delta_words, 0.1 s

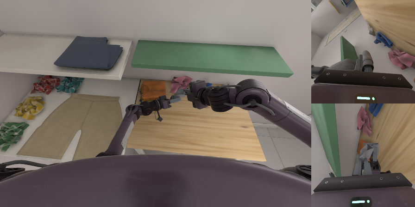R 154 452 348, -27 69 68, 25 73 -64, 5. L 136 584 396, 93 7 37, -30 74 60, 4. Base. Head 0 58. Camera 756, 0 85 53, 100 0 0

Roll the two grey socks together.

R right 1 down 3 near 2 tipnear 1 open 1 L down 1 tipnear 5 tipright 2 close 4 B500500500
